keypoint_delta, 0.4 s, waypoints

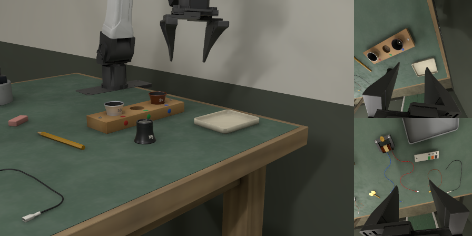R -389 121 454, 2 100 -1, 77 -1 64, 75. L 21 128 850, -4 99 -12, 99 6 14, 63. Camera 248, 0 29 96, 100 0 0

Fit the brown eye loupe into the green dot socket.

L488504505487498470497498513
